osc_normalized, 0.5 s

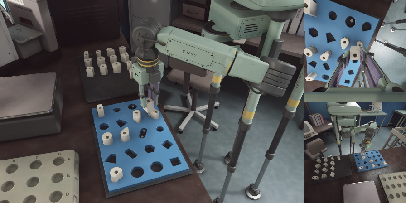R 558 149 102, 0 -1 -100, -96 -29 0, 26. Base. Camera 753 801 659, -23 -73 -64, -95 31 0

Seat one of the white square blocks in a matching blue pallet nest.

[-0.103, 0.674, -0.007, 0.008, -0.011, 0.295, 0.72, 0.000, 0.000, 0.000]
